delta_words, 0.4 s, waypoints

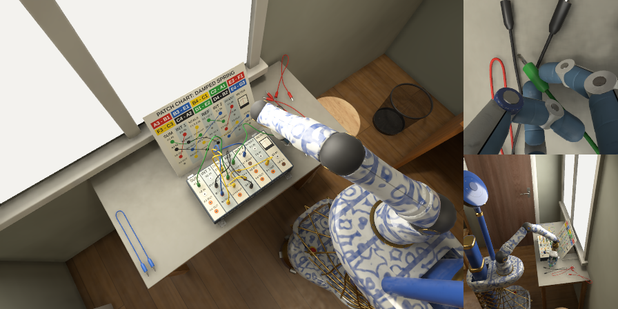R 253 965 466, 61 79 6, -79 61 -8, 17, tips 0 28 102, 11 0 144, -9 -4 141. Base. Camera 995, 1 93 37, 100 -1 0

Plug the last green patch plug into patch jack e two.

R left 9 up 80 near 6 tipnear 9 ccw 4 tipleft 5 open 3t500500500i476494484m521503489 B500500500
